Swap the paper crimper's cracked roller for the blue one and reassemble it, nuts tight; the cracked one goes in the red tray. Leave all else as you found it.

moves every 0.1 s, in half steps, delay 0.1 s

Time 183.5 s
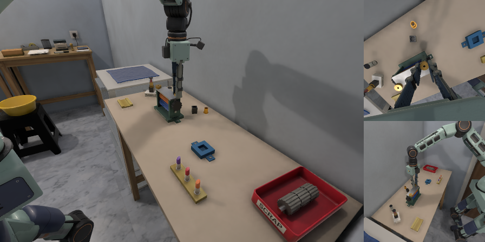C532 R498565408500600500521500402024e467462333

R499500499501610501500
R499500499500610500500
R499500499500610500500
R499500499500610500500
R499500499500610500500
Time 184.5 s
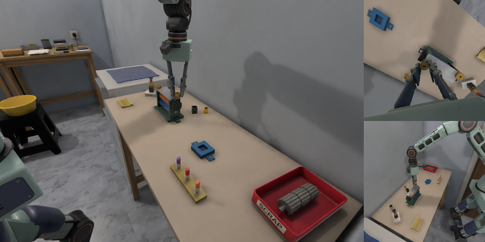C532 R499565408500600500408500540024e453455344

R496500499499610501500
R496500499499610501500
R496500499500610500500
R494500500499610501500
R494500500500612503500
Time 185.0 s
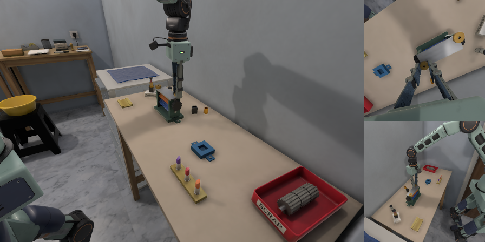C532 R499565408500600500489500599024e447454349

R494500500501610501500
R494502500500610500500
R494502500499610501500
R494502500499608501500
R494502500499610501500
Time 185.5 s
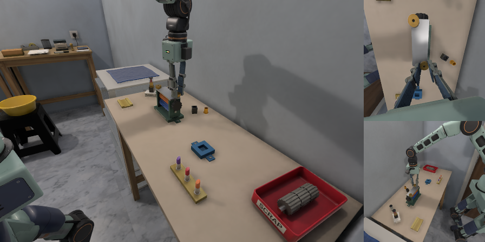C532 R499565408500600500581500559024e441454354

R494502500499610501500
R494502500499610501500
R494502500499610501500e483504517
R494502500499606501500
R494502500500572503500
